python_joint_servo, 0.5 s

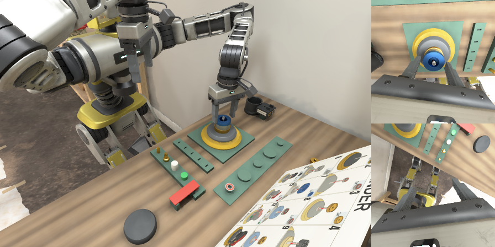R joints 118 24 -69 121 -51 102 -103, 230 -52 1072, 0 0 -100, 50 -87 0, 92. L joints 106 39 -105 113 99 -80 -134, 394 133 881, 0 0 -100, -43 -90 0, 61. Torso joints 320. Base. Camera 639 -371 1289, -50 60 -63, 78 63 -1
right.servo_j([2.054, 0.414, -1.203, 2.115, -0.884, 1.772, -1.803])
right.gripper.move(0.092)
left.servo_j([1.844, 0.689, -1.838, 1.977, 1.728, -1.404, -2.344])
left.gripper.move(0.061)
torso.move(0.320)
base.move(0.000, 0.000, 0.000)

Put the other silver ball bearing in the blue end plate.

right.servo_j([2.056, 0.414, -1.201, 2.111, -0.882, 1.774, -1.804])
left.servo_j([1.828, 0.420, -1.829, 1.669, 1.791, -1.401, -2.289])
torso.move(0.318)
